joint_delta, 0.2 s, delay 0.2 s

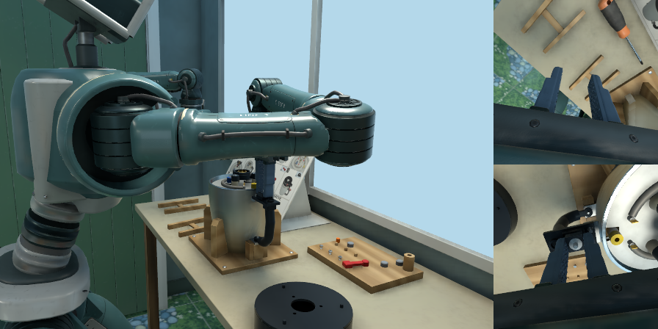R joints 92 31 -82 116 -84 98 -95, 368 -79 964, 0 0 -100, -1 100 0, 21. L joints 134 77 -123 124 -77 94 80, 347 334 986, 0 1 -100, 59 -81 0, 34. Torso joints 343. Base. Camera -63 -829 1207, 45 87 -21, 89 -46 1

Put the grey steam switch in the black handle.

R511502485500505487498495 L502498502498503503500500 T497 B500500500
